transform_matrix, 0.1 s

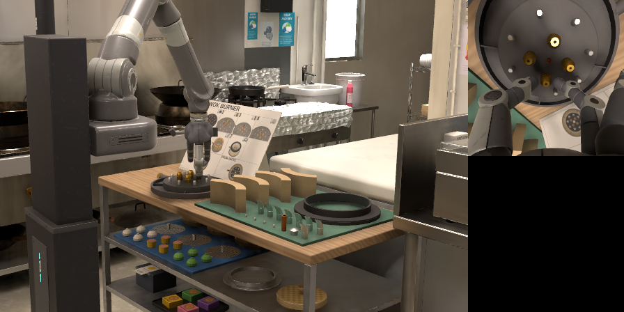R 502 259 73, 2 3 -100, 52 85 3, 24, tips 0 -25 176, 30 121 160, 0 22 178, -30 124 157. Camera -743 -1751 632, 56 80 -21, 82 -57 1
matrix: -0.852 0.523 0.019 0.502 0.523 0.852 0.027 0.259 -0.002 0.033 -0.999 0.073; gripper: 0.024; thumb: 0.000 -0.025 0.176; index: 0.030 0.121 0.160; middle: 0.000 0.022 0.178; ring: -0.030 0.124 0.157

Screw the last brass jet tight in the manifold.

matrix: -0.998 0.067 -0.001 0.502 0.067 0.997 0.034 0.260 0.003 0.034 -0.999 0.074; index: 0.030 0.124 0.157
